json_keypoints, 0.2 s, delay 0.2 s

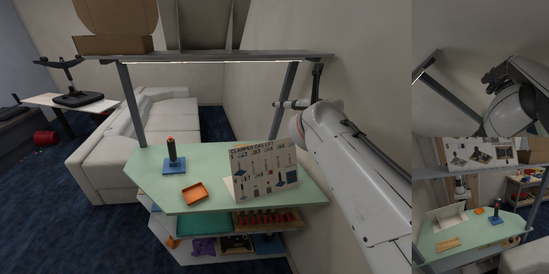R 579 -134 553, 95 15 -29, 14 -99 -5, 133, tips 21 -15 175, 28 148 177, 6 128 177, -18 138 174, -40 144 148. Base. Camera 29 162 769, 83 6 -56, 7 -100 0
{"arm": {"points": [465.4, -151.9, 587.8, 568.2, -58.6, 556.9, 589.8, -209.4, 549.9], "thumb": [21.2, -15.5, 175.3], "index": [27.6, 148.3, 176.9], "middle": [5.7, 128.4, 176.6], "ring": [-17.7, 137.5, 174.2], "little": [-39.8, 143.6, 147.8]}, "base": [0.0, 0.0, 0.000]}

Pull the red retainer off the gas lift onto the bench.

{"arm": {"points": [465.4, -151.4, 587.6, 570.7, -75.7, 555.9, 587.3, -191.4, 550.5], "index": [21.6, 148.4, 175.9], "middle": [8.8, 61.5, 111.8], "ring": [-14.6, 56.8, 95.2], "little": [-30.2, 54.2, 89.5]}}
